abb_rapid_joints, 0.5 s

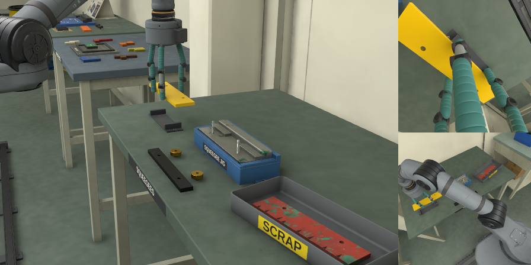R joints -13 -22 52 60 -23 80 103, 605 315 108, 1 0 -100, -100 0 -1, 77. Torso joints 779. Base. Camera 181 -938 467, 36 86 -35, 92 -39 0
MoveAbsJ [-13.2,-22.4,51.8,59.6,-23.0,80.3,102.9], vmax, fine, tool0;
g_MoveTo 77.1;
Set_torso [778.8];
Set_base [0.0,0.0,0.0];

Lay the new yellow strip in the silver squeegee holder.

MoveAbsJ [2.4,-28.8,43.2,76.2,-19.7,71.0,97.0], vmax, fine, tool0;
g_MoveTo 68.2;
Set_base [0.0,-0.1,0.0];
